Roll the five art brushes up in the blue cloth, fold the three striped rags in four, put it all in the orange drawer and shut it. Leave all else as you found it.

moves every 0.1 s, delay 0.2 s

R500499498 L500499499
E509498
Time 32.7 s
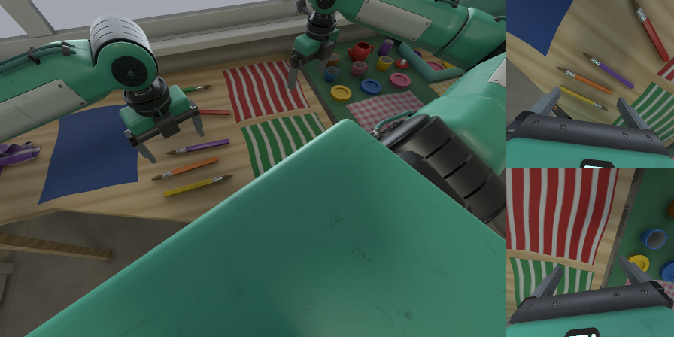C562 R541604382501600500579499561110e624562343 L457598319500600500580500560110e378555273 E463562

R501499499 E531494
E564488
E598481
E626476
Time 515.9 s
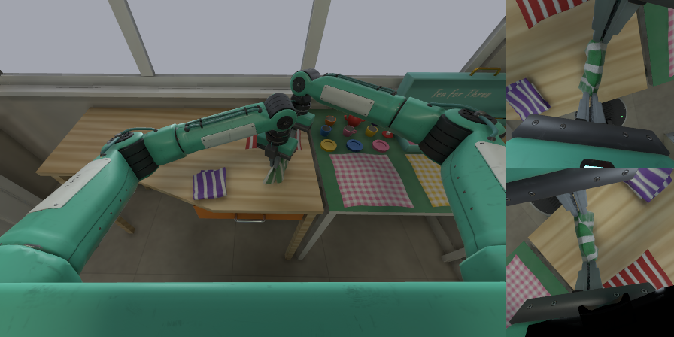C553 R534633381484596478419500559002e608572327 L518633361502600502581500441004e429590331 E500552

R512498503500518500500 L501498514500518500500
R511498502501518500500 L501498514500518500500
R511498502501518500500 L501498515501518500500
R510498502500517500500 L502498515501518500500
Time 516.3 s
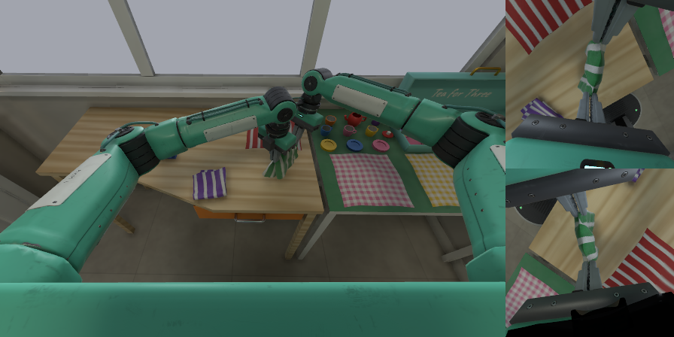C553 R539632382478596483437499578002e613572323 L519632367503600502563500423004e431587332 E500552

R510498501500517500500 L502499515500517500500e508490503
R509499501500517500500 L502499514500516500500
R508498501501516501500 L503498514501516499500
R507498500500515500500 L503498513501515500500
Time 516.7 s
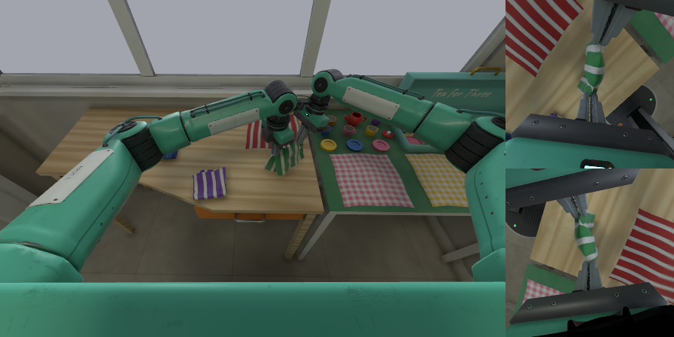C553 R543632383475596488456499590002e619573320 L520632373503600501545500411004e434583334 E500552

R507498501500514500500e507498495 L502498512500514500500
R505499500500513500500e505497497 L503498511500513500500
R504498500501512500500 L503499511500512500500
R504498500500511500500 L503499510501511500500
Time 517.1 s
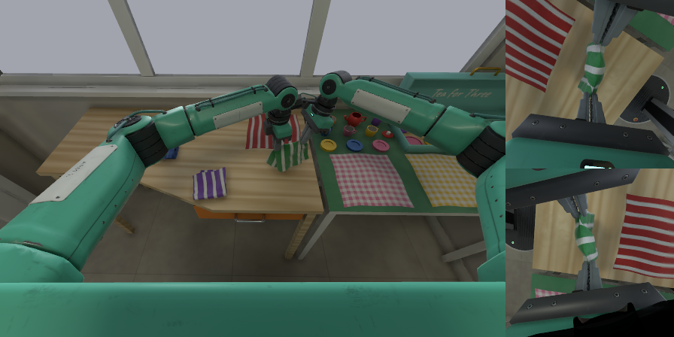C553 R546632384473596494476499597002e622572317 L521632379503600501525500403004e438581334 E500552

R503498500500509500500 L502498508501509499500
R502499499500508500500 L502498506500508499500
R502499499500506500500 L501499505500506500500
R502499499500504500500 L501499503500504500500
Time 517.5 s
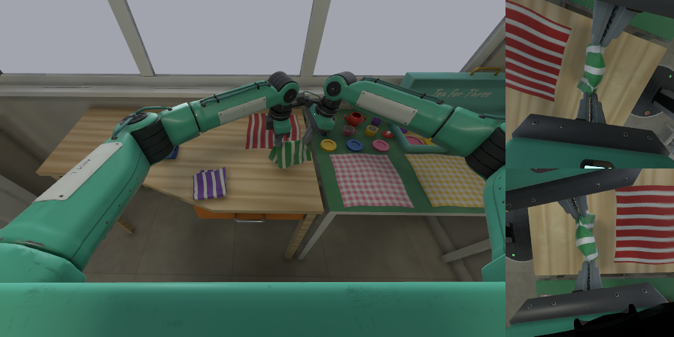C553 R548631384472596498492499600002e624572316 L523631383504600500508500400004e441580335 E500552

R500499500500503500500 L500499501501503500500
hold
R499498499 L499499499500500500500
hold
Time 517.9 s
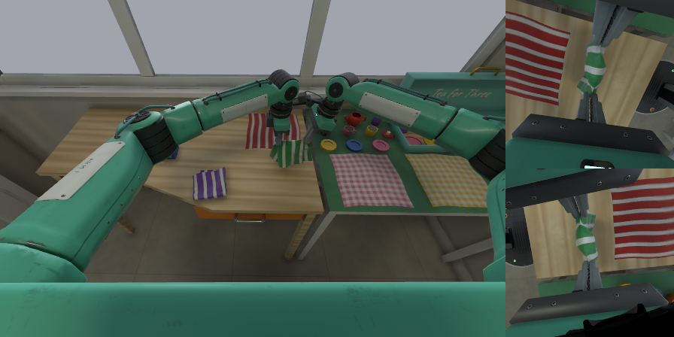C553 R548632384472596500496499600002e625572315 L523631385504600501504501400004e442579335 E500552

hold
R499499499
hold
hold
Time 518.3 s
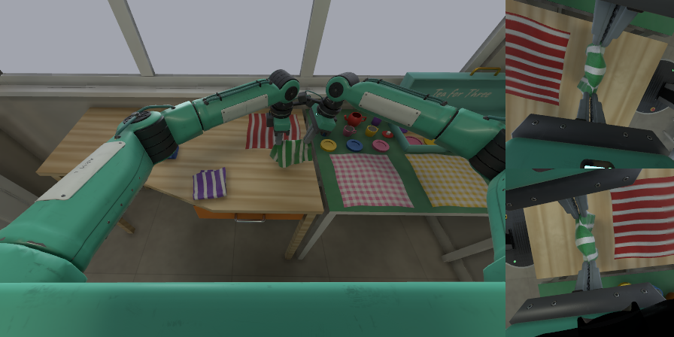C553 R548631384472596500496499600002e625572315 L523631385504600500504500400004e442579335 E500552

hold
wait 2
R499500498 L499500498
R499502496 L498502496
R499504495 L498504495
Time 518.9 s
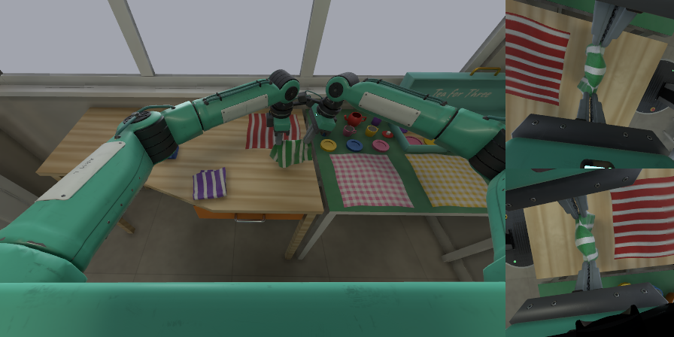C553 R548632384472596500496499600002e625572315 L523632384504600500504500400004e442579335 E500552

R498505494 L498505494
R498505492 L499505492
R498506491 L499505491
R499506491 L498505492
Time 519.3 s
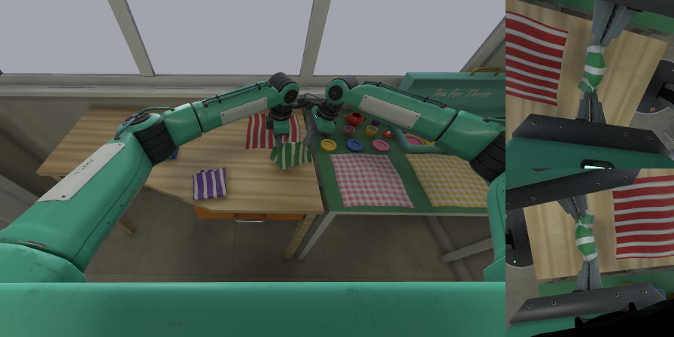C553 R548634383472596500496499600002e626573314 L523634383504600500504500400004e441581334 E500552

R499505491 L498505492
R499504491501500500500 L498505491
R498504491 L499504490501500500500
R498504489502500500500 L499504488502500500500
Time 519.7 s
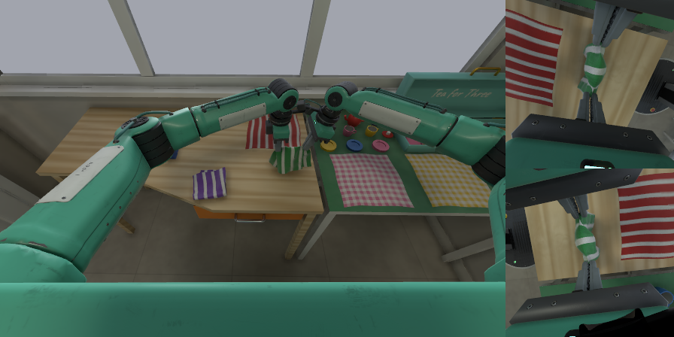C553 R548636379472596500496499600002e628574313 L523637379504600500504500400004e439583334 E500552

R498504488503500500500 L498503488503500500500
R499504488504500500500 L498503488504500500500
R499504488504500500500 L498503487504500500500
R499504488505500499500 L498504486504501500500
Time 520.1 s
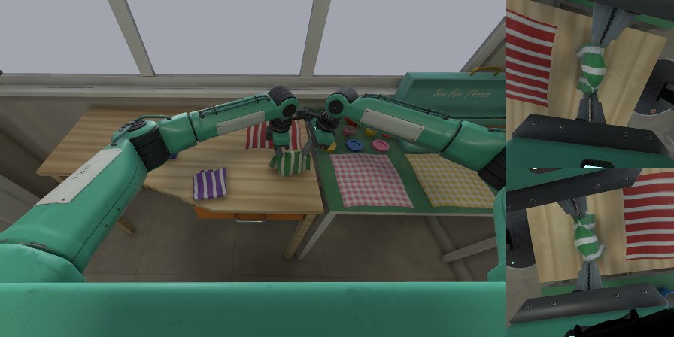C553 R547638375472596503496496600002e630575310 L522638375504600504504504400004e436585333 E500552

R498504487505500500500 L498504487505501499500e492500500
R498504487505500500500 L499504488505500499500e493502499
R498504488505500500500 L499504489505500500500e495502499
R499505489506500500500 L499505489505500500500e496505498
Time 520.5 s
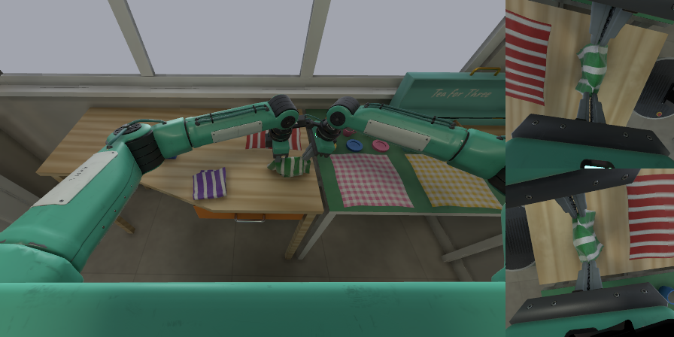C553 R547641370472595510496488599002e634576306 L522640370504599512504511401004e432586333 E500552

R499506490506500500500 L498505489506500500500
R499506489506500500500 L498506488506500500500
R499507488507500500500 L499506488507500500500
R499507488508500500500e506502492 L499507488507500500500
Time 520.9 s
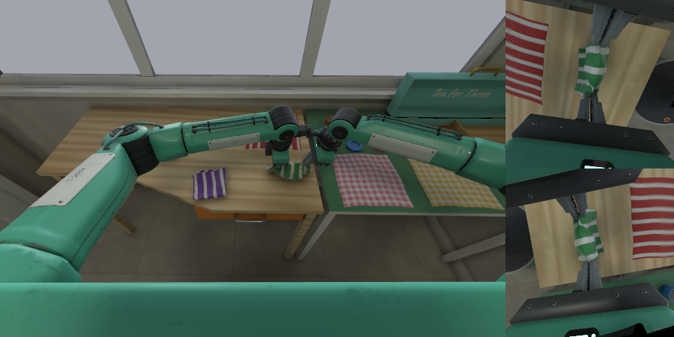C552 R547643366472594517496481598002e637578302 L522643366504598518504518402004e430588332 E500552

R499507488508500500500 L499507488508500500500
R498508488508500500500 L499508488508500500500
R498509488509500500500 L499509488509500500500
R499509489509500500500 L499509488509500500500
